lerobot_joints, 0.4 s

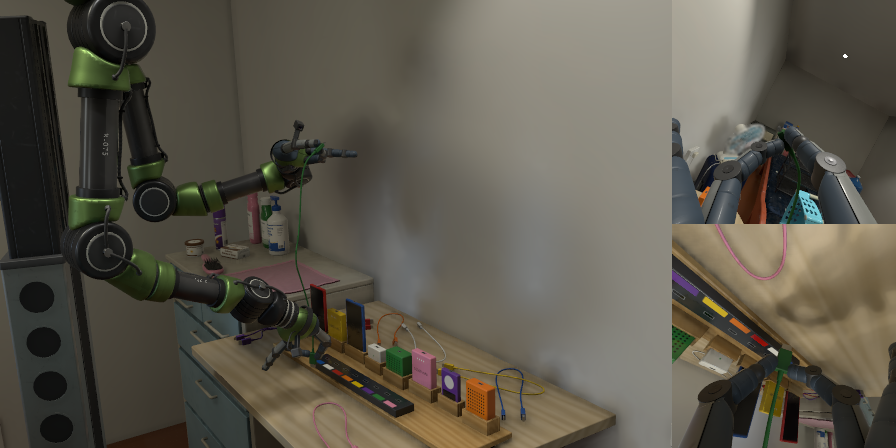R joints -24 -17 83 -52 -14 -87, 421 -49 94, 30 44 -85, -95 26 -20, 54, tips 0 -15 145, 12 103 128, -12 9 142. L joints -2 -1 105 119 -100 28, 469 -10 561, 35 -90 25, -89 -25 37, 46, tips 0 9 152, 12 -103 129, -12 -6 145. Torso joints 830. Base. Camera 161 -1550 748, 21 95 -23, 97 -23 -5
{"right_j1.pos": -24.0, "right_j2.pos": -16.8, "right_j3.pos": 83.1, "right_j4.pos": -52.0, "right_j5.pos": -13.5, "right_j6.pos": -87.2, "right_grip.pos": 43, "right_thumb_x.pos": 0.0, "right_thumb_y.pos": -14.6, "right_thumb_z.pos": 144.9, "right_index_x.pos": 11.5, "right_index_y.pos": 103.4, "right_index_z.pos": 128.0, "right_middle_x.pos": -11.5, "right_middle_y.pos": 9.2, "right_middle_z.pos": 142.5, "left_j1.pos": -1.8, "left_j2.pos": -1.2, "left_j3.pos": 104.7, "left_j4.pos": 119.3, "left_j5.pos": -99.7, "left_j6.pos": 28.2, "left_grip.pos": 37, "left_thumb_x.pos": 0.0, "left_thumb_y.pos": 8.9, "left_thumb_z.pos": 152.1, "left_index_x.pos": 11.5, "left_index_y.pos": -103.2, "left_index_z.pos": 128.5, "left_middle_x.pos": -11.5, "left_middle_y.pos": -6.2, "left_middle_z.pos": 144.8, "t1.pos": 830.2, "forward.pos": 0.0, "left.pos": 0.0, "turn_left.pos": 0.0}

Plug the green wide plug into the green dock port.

{"right_j1.pos": -23.4, "right_j2.pos": -16.6, "right_j3.pos": 83.3, "right_j4.pos": -51.8, "right_j5.pos": -15.5, "right_j6.pos": -87.0, "right_grip.pos": 30, "right_thumb_x.pos": 0.0, "right_thumb_y.pos": 11.4, "right_thumb_z.pos": 130.9, "right_index_x.pos": 11.5, "right_index_y.pos": 103.6, "right_index_z.pos": 127.8, "right_middle_x.pos": -11.5, "right_middle_y.pos": -15.7, "right_middle_z.pos": 128.3, "left_j1.pos": -2.2, "left_j2.pos": -1.2, "left_j3.pos": 101.1, "left_j4.pos": 119.3, "left_j5.pos": -100.4, "left_j6.pos": 27.0, "left_grip.pos": 25, "left_thumb_x.pos": 0.0, "left_thumb_y.pos": 0.2, "left_thumb_z.pos": 149.2, "left_index_x.pos": 11.5, "left_index_y.pos": -103.8, "left_index_z.pos": 128.7, "left_middle_x.pos": -11.5, "left_middle_y.pos": 3.5, "left_middle_z.pos": 140.2, "t1.pos": 830.1, "forward.pos": -0.1, "left.pos": -0.1, "turn_left.pos": 0.0}
